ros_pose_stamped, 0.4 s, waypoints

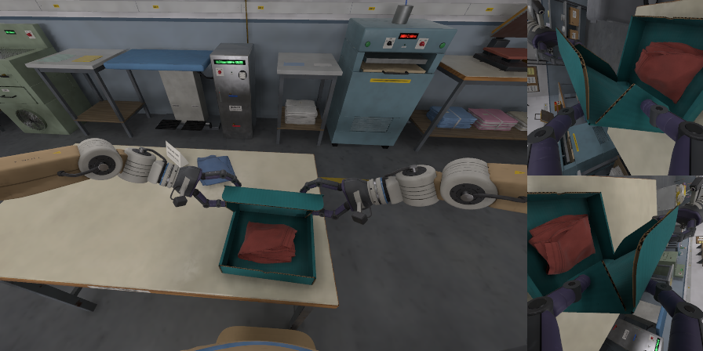R 432 -105 244, 19 81 -55, 27 50 82, 61, tips 0 -39 146, 0 39 146. L 446 120 243, 10 -85 -52, -23 49 -84, 63, tips 0 40 146, 0 -40 146. Base. Camera 98 5 678, 70 4 -71, 6 -100 0
right_pose: {position: {x: 0.4323, y: -0.1052, z: 0.2437}, orientation: {x: 0.168, y: 0.865, z: 0.473, w: 0.019}}
right_gripper: {position: 0.0609}
right_thumb: {thumb_x: 0.0000, thumb_y: -0.0389, thumb_z: 0.1460}
right_index: {index_x: 0.0000, index_y: 0.0386, index_z: 0.1461}
left_pose: {position: {x: 0.4459, y: 0.1200, z: 0.2432}, orientation: {x: 0.127, y: -0.862, z: 0.491, w: 0.011}}
left_gripper: {position: 0.0628}
left_thumb: {thumb_x: 0.0000, thumb_y: 0.0398, thumb_z: 0.1456}
left_index: {index_x: 0.0000, index_y: -0.0396, index_z: 0.1463}
base: {forward: 0.0000, left: 0.0000, turn_left: 0.000}

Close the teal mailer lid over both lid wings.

right_pose: {position: {x: 0.4243, y: -0.1045, z: 0.2383}, orientation: {x: 0.157, y: 0.863, z: 0.479, w: 0.039}}
right_gripper: {position: 0.0591}
right_thumb: {thumb_x: 0.0000, thumb_y: -0.0375, thumb_z: 0.1460}
right_index: {index_x: 0.0000, index_y: 0.0379, index_z: 0.1459}
left_pose: {position: {x: 0.4382, y: 0.1196, z: 0.2380}, orientation: {x: 0.115, y: -0.861, z: 0.495, w: -0.009}}
left_gripper: {position: 0.0590}
left_thumb: {thumb_x: 0.0000, thumb_y: 0.0358, thumb_z: 0.1465}
left_index: {index_x: 0.0000, index_y: -0.0395, index_z: 0.1459}
base: {forward: 0.0000, left: -0.0005, turn_left: 0.000}
